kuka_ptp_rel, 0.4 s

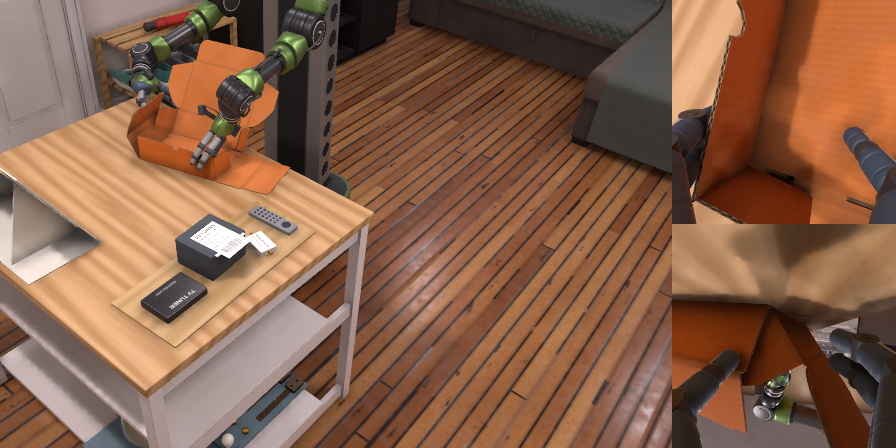R joints 21 -10 84 90 -50 143, 490 -153 52, 33 86 -39, -94 26 -21, 77, tips 0 -48 145, 12 47 147, -12 46 146. L joints -5 27 59 25 -103 5, 635 76 39, 36 -37 -86, -93 -17 -32, 100, tips 0 61 145, 12 -55 147, -12 -57 146. Torso joints 668. Base. Camera 1905 957 1051, -73 -28 -63, -40 91 6

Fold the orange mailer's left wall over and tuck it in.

R: PTP_REL {A1 -5.47, A2 0.03, A3 -1.78, A4 7.94, A5 6.27, A6 -3.39}
R: GRIP(60.2)
R: SET_thumb({thumb_x 0.0, thumb_y 8.5, thumb_z -9.4})
R: SET_index({index_x 0.0, index_y -8.8, index_z -8.6})
R: SET_middle({middle_x 0.0, middle_y -8.2, middle_z -8.6})
L: GRIP(98.1)
